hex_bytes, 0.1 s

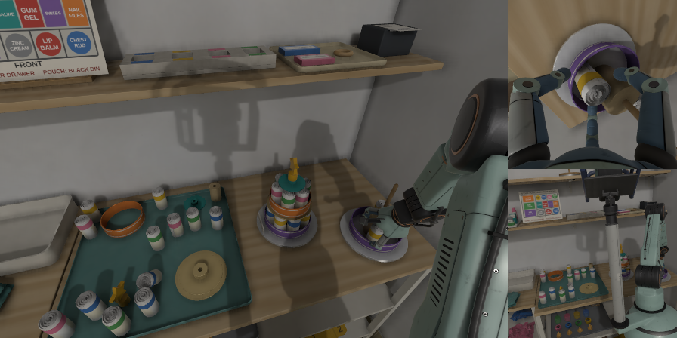R 401 641 475, 1 93 38, 49 -33 81, 71, tips 0 -44 146, 38 22 146, -38 22 146. Base. Camera 730, 0 63 78, 100 0 0

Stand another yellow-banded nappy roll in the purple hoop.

8098117D18008008007E8800800800800800800800800800800800800
